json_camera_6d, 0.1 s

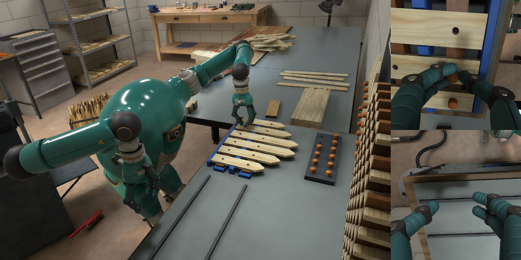R -140 193 784, 9 86 50, 46 -48 74, 48, tips 0 -33 145, 12 32 147, -12 32 146. L 216 -33 1259, 15 87 47, -87 -11 48, 5, tips 0 11 145, 12 -7 145, -12 -16 147. Base. Camera 691, -9 -86 -50
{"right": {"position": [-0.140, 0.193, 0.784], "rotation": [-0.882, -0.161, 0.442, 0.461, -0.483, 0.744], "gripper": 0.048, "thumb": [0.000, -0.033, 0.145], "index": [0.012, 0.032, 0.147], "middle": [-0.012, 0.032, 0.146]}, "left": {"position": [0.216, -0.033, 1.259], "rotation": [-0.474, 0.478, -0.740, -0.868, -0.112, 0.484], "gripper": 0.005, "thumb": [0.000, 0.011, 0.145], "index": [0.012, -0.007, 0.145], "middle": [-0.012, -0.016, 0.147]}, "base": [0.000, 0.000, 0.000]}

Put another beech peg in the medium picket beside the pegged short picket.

{"right": {"position": [-0.140, 0.193, 0.784], "rotation": [-0.882, -0.161, 0.442, 0.461, -0.483, 0.744], "gripper": 0.048, "thumb": [0.000, -0.033, 0.145], "index": [0.012, 0.031, 0.147], "middle": [-0.012, 0.032, 0.146]}, "left": {"position": [0.216, -0.030, 1.261], "rotation": [-0.475, 0.478, -0.739, -0.868, -0.116, 0.483], "gripper": 0.010, "thumb": [0.000, 0.014, 0.145], "index": [0.012, -0.010, 0.145], "middle": [-0.012, -0.018, 0.147]}, "base": [0.000, 0.000, 0.000]}
